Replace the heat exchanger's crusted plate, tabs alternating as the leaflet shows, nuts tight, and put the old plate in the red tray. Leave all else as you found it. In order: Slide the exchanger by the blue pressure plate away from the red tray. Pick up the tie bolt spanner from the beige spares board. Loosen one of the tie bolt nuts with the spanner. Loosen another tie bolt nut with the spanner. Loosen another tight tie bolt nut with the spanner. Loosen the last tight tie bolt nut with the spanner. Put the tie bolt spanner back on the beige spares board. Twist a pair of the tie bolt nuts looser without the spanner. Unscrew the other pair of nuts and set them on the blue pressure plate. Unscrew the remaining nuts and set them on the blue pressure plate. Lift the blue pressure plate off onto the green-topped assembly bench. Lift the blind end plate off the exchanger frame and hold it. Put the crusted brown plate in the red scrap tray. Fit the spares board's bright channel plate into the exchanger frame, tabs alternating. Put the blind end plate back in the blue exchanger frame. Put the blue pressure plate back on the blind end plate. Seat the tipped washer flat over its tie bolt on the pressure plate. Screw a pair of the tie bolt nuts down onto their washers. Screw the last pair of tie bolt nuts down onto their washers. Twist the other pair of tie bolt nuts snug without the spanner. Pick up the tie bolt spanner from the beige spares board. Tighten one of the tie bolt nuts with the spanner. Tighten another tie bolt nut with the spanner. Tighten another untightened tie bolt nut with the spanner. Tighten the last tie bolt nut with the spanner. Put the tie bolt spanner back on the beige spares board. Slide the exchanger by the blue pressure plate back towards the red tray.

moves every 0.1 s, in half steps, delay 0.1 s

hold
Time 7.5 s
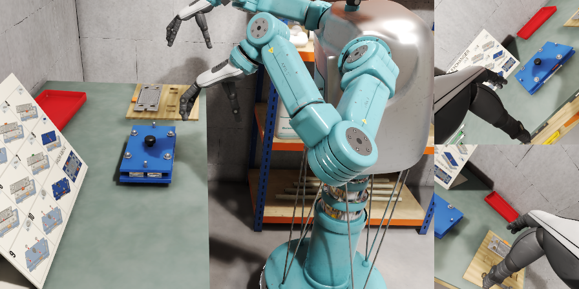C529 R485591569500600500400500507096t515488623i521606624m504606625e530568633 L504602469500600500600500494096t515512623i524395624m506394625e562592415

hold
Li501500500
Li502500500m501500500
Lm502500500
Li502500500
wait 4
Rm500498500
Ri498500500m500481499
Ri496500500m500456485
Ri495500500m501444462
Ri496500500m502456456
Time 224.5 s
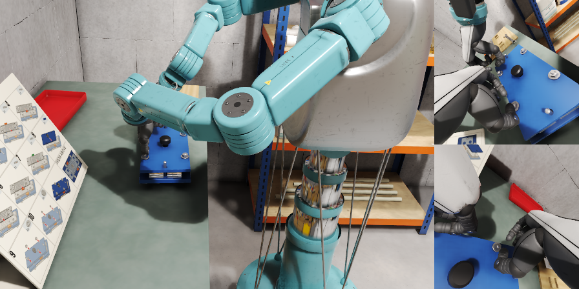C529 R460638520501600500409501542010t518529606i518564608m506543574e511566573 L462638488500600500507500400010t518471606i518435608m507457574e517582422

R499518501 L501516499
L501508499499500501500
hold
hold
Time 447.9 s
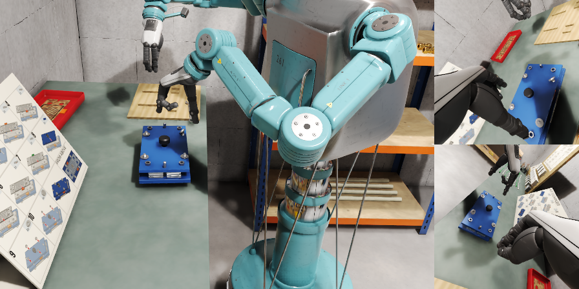C529 R460607557500600500485500401000t514539623i521548625m504550625e495568643 L482613493499600499590500457068t515509624i517396624m506456581e548594433

Lm500500496
Lt500501500
hold
hold
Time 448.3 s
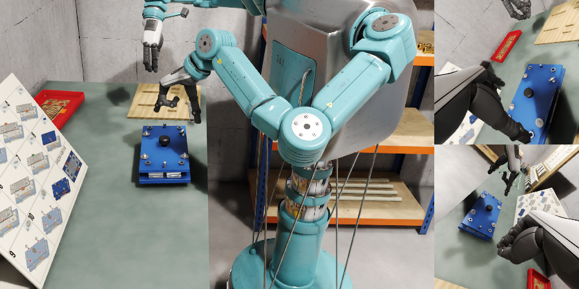C529 R460607557500600500485500401000t514539623i521548625m504550625e495568643 L482613493499600499590500457072t515513623i516394624m506456575e548594433

hold
Rt501502500i501506502m500500499
Rt501494502i501518504m500496495
Rt499473504i499536504m501488477
Rt500459502i498545500m502490460
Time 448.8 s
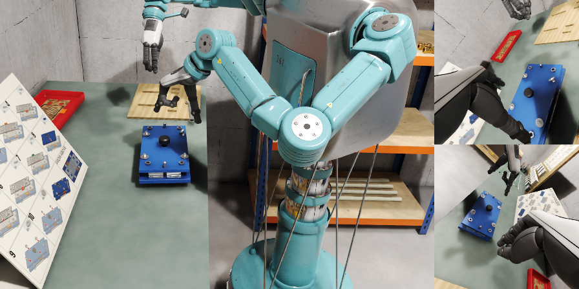C529 R460607557500600500485500401006t514533625i522563629m505545618e495568643 L482613493499600499590500457072t515512623i516394624m506456575e548594433

Rt501458498i495542495m501498457
Rt502470496
Rt501483496i496513496
Rm500502497
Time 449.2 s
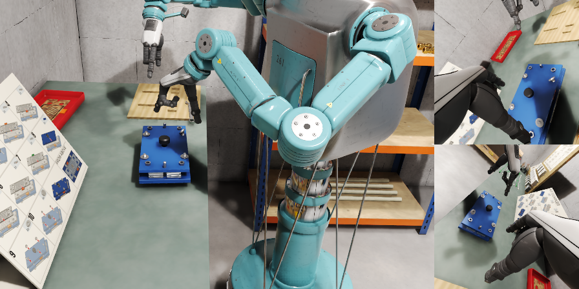C529 R460607557500600500485500401066t515490624i517601625m506543576e495568643 L482613493499600499590500457072t515512623i516394624m506456575e548594433

hold
hold
Ri499500500
R505500494t500510502i499495502 L501500499t500495501i499510501
R515500478499504499500t500516502i499490502 L507504496t500490502i499515502
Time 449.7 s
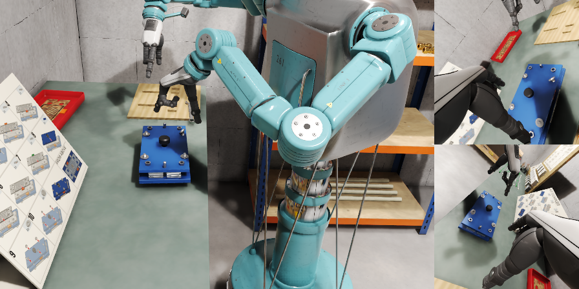C529 R460607557500600500485500401072t515488623i516606624m506543575e495569643 L482613493499600499590500457072t515512623i516395624m506456575e548594433

R523502464499506499500t501516499i500489501 L513508493t500489501i500516497
R528504455500508500500t500512495i500488498 L514514491501498499500t500489500i500513491
R531508452500510500500t500510488i500489493 L513518493t500490496i501512484
R534510449500510500500t501511484i500488486 L510522495t500489490i501510486
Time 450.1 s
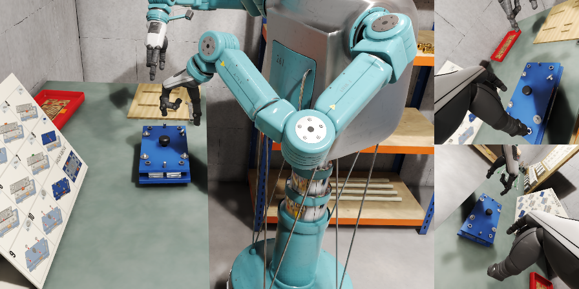C529 R464607550500600500481500402046t515506622i515591624m506543575e491572639 L484615492500600500590500457048t515499624i515416620m506456575e551596431

R535514451500510500500t501510487i501488484 L508524497t500487483i501510491
R535518448500510500500t501512492i501490489 L507526496500498500500t500490486i501510497
R535524448500510500500t500504497i501491495 L507526496t501489490i501506499
R535530448500510500500t500504499i500498499 L506526497t502490496i501505499
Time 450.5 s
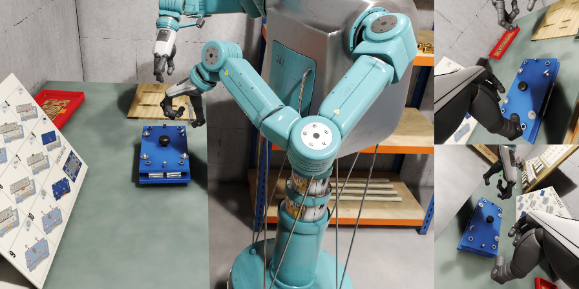C529 R472611539500600500473500404025t516519607i516576608m506543575e486578631 L486621491500600500591500458027t516484609i517428608m506456575e554599431

R532534451500512500500t500502500i500496500 L504528498t502490499i501504500
R530538454500512500500i500498500 L503528500500498500500t500498500
R527544460500510500500t500502500 L501526499t499500500i500502500
R524550465500510500500t500499499i500498499m500500499 L501526499t500500499
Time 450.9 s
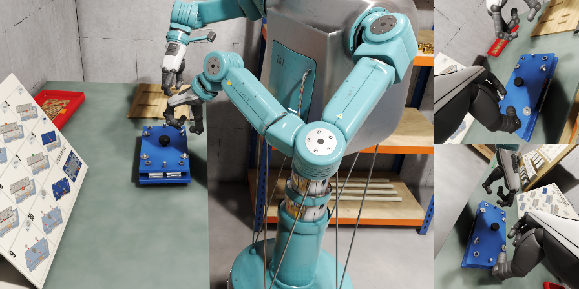C529 R478618529500600500465500406020t516522607i517571608m506543575e484587622 L487626491500600500591500459016t517476607i518433608m506456574e556601431

R520552472500510500500t500500499i500499500 L501526499t501497500
R516552477500510500500i500498499 L501524499t500500499i500502500
R512550484500508500500t501503500i501496499m500500498 L501522499500498500500t500497499i501505498m500500498
R508548488500508500500t501501501i500501500m500500501 L501520499t499500500i500501500m501500500
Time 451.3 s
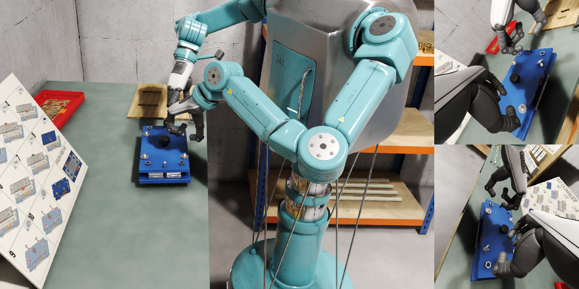C529 R482629523501600500459500409019t516522606i517570607m506543574e485595617 L487631491500600500591500459015t517475606i517434608m506456574e558604431

R505540491500506500500m500500501 L500516500t500496499i500503499m500500499
L500508500t500499501i499497501m500500501
Ri500501500
hold
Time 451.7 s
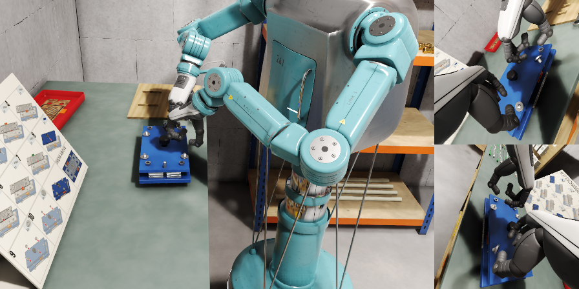C529 R483635522501600500456500410019t517523607i517571608m506543574e486598616 L487634490500600500592500460011t517472606i518435607m506456574e559604431

hold
R501504501494504489500t500501499i500499500
R501510501487506476500t500504499i500497499m500500499e508492524
R501512501484504471500t500501500i500499500m501500500
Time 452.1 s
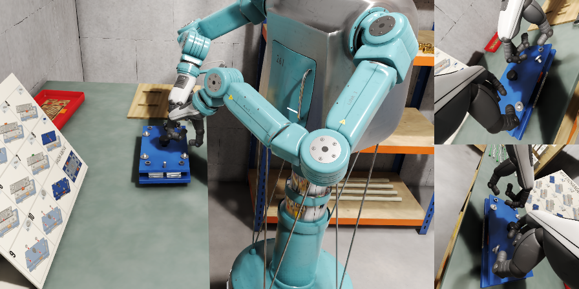C529 R484636522506600498454500411018t517524606i517570607m506543574e487597618 L487634490500600500592500460013t517473607i517433608m506456574e559604431

R500512500485502469500t500504499i500497499m500500499
R500514500485500469500t500499500i500500501m500500501 L500500500
R497516500484500471500
R497518500484500471500
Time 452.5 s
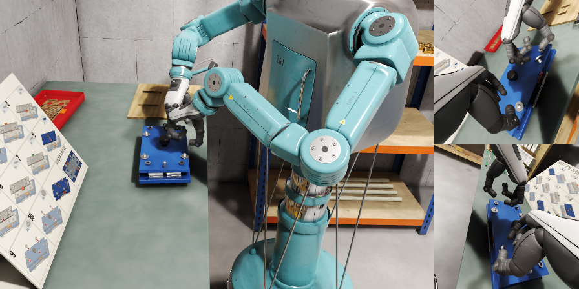C529 R484638522527595486454501411015t517526606i517568607m506543574e489596623 L487634490500600500592500460013t517473607i517433608m506456574e559604431

R499520501485500475500
R500518500492500485500
R500516500497500494500
hold
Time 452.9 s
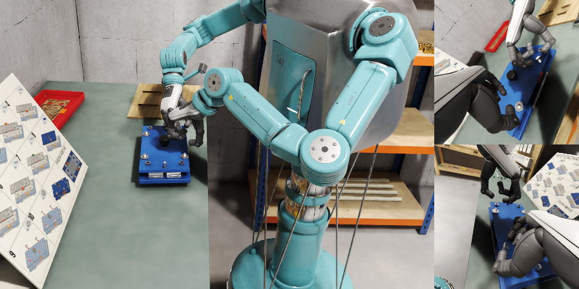C529 R485642521541589479454500411016t517525606i517569608m506543575e491597624 L487634490500600500592500460013t517473607i517433608m506456574e559604431

R500504500
hold
hold
Rt500505500i500495500
hold
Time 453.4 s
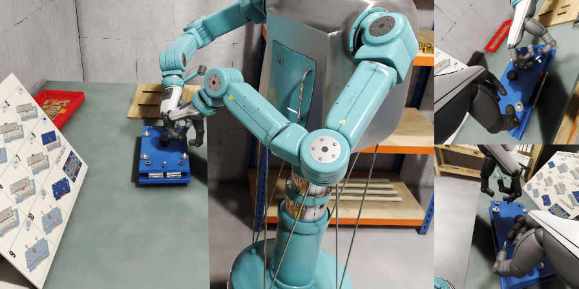C529 R485643521540589479454500411015t517525606i517568608m506543575e491597624 L487634490500600500592500460013t517473607i517433608m506456574e559604431

Ri500495500
Ri501495500
Rt500501500i501495500
Rt500502500i501495499
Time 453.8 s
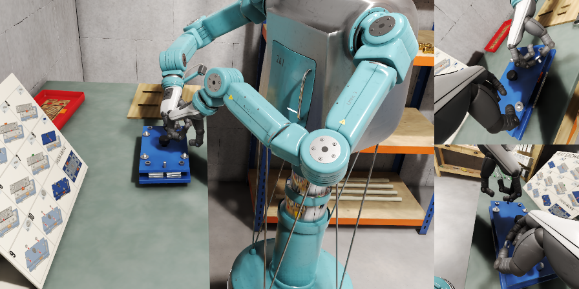C529 R485643521540589479454500411008t517530606i518562608m506543575e491597624 L487634490500600500592500460013t517473607i517433608m506456574e559604431

Rt500503500i500500499
Rt500504500
Rt500500499i500497499m500500499
Rt501501498i501494498m500500497
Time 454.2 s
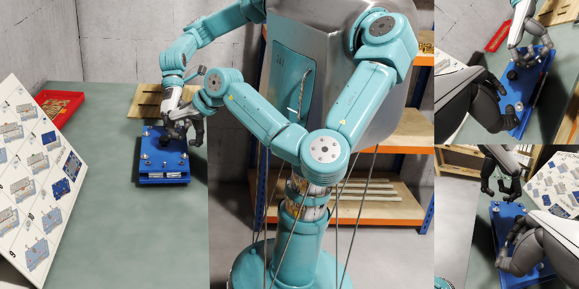C529 R485643521540589479454500411006t517532606i518563608m506543575e491597624 L487634490500600500592500460013t517473607i517433608m506456574e559604431

Rt501503498i501492497
Rm500500497
Rt500505499i501494498m500500497
Rm500500497
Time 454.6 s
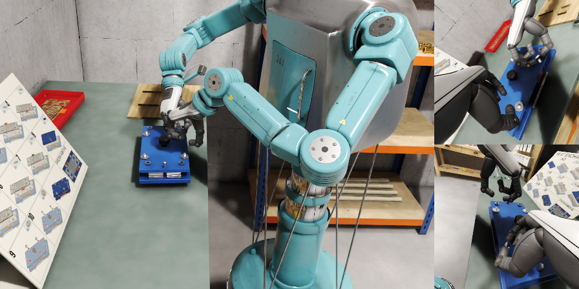C529 R485643521540589479454500411004t518532606i518560607m506543571e491597624 L487634490500600500592500460013t517473607i517433608m506456574e559604431

Rm500500497
Rt500504498m500500497
Rm500500497
hold
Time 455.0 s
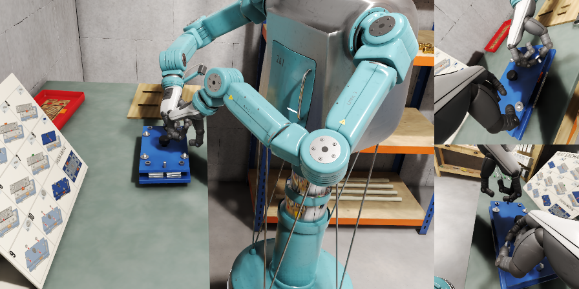C529 R485643521540589479454500411003t518533606i519559608m506544567e491597624 L487634490500600500592500460013t517473607i517433608m506456574e559604431

R499498501t501504498i501493497m500500497
R497494503
R496488502503500508500
R499484501509500517500t500503500i501495498m500501498
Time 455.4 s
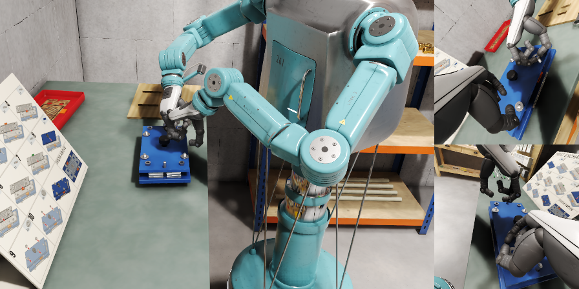C529 R484642522539590480454500411000t518537604i519554606m506543564e491596624 L487634490500600500592500460013t517473607i517433608m506456574e559605431

R503486500514500526500
R506492497517500532500t500503500i500498500
R504496496518500533500t499501502i499499503m500499511
R503496497512500522500t499502502
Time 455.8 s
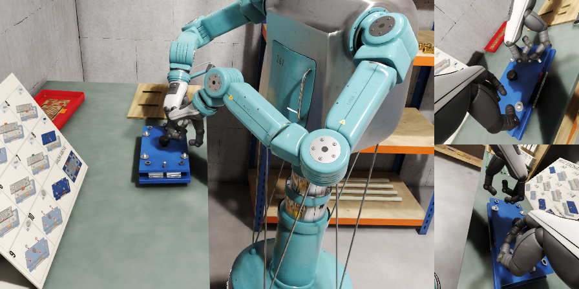C529 R484640522519598490454500411000t518539605i519552606m506544564e489597621 L487634490500600500592500460013t517473607i517433608m506456574e559604431

R501498499t499503502i500499502m500500510
Rt500504500
Rt500500499i500499499
R497498500501500501500t500497499i500501499
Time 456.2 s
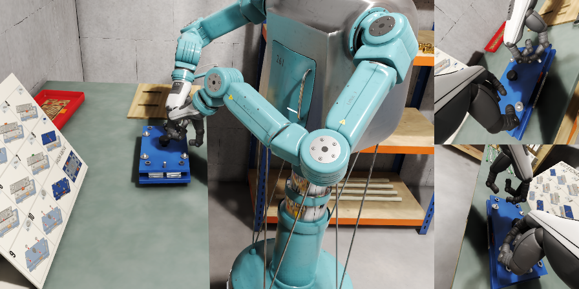C529 R484640522515599492454500411000t517540607i519552608m506544574e489598620 L487634490500600500592500460013t517473607i517433608m506456574e559604431

R494496500503498506500t500491500i499509500
R494494500503496508500t499486500i498516500
R493494502503496508500t500488499i498517500
R493494502503496506500t500491500
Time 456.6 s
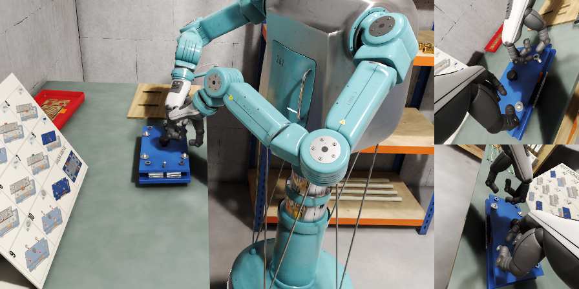C529 R482639522511599495455500411012t517528606i518566608m506544574e488597619 L487634490500600500592500460013t517473607i517433608m506456574e559604431

R492494500503496506500
R492496500504496507500
R493496502503498508500
R494494500503498508500
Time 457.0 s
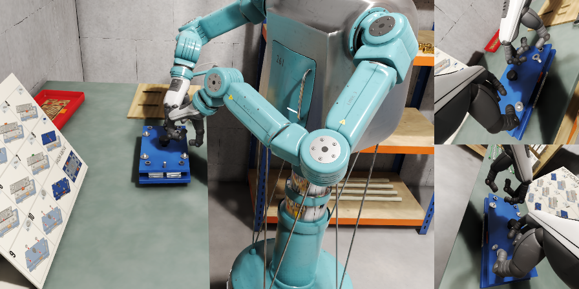C529 R481638522506600497457500409018t517524606i517571608m506544574e487596619 L487634490500600500592500460013t517473607i517433608m506456574e559604431

R493494502503496508500
R492494500504496507500
R492496500503496506500
R494496500502498504500
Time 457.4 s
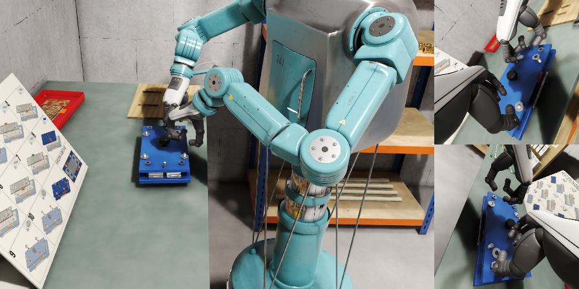C529 R479637522501600500460500408018t517524606i517571608m506544574e486596618 L487634490500600500592500460013t517473607i517433608m506456574e559604431

hold
hold
hold
R503502503500518500500i500499500
R503504506500536500500
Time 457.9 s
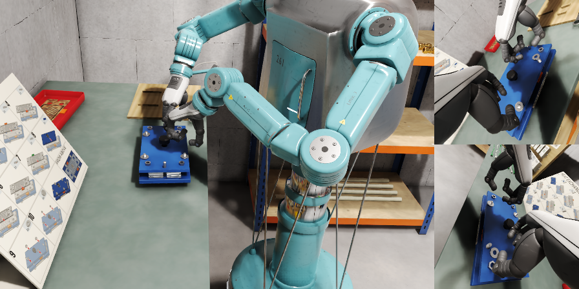C529 R478636523500600500459500409018t517524606i517571608m506544574e486596617 L487634490500600500592500460013t517473607i517433608m506456574e559604431

R504506507500550500500
R504506507500554500500
R503508506500556500500
R502510504501556501500
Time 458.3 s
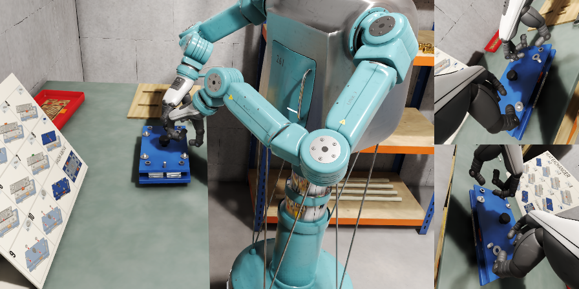C529 R479637524500600500430500429018t517524606i517570608m506544574e489603613 L487634490500600500592500460013t517473607i517433608m506456574e559604431

R501510501501552501500
R501512501500546500500
R500516500500528500500
R500522500e503506494
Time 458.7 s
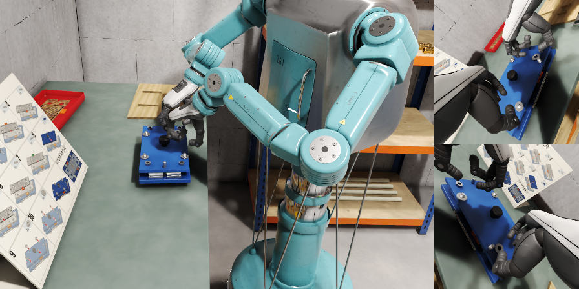C529 R480640525500600499410500457018t517524606i517570608m506544574e492610606 L487634490500600500592500460013t517473607i517433608m506456574e559604431

R500522500
R500516500
R500510500
R500506500
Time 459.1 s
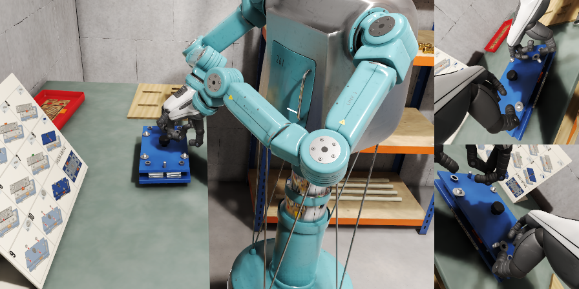C529 R480644524500600500409500459018t517524606i517570608m506544574e492610606 L487634490500600500592500460013t517473607i517433608m506456574e559605431

hold
hold
hold
Rt500505500i500495500
hold
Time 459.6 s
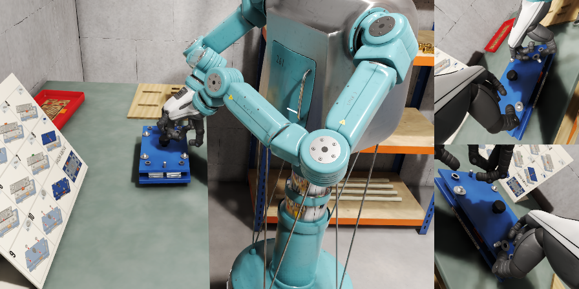C529 R480644524500600500409500458017t517524606i517569608m506544574e492610607 L487634490500600500592500460013t517473607i517433608m506456574e559605431

Ri500495500
Ri500495500
Rt500501500i500495500
Rt500502500i500495500
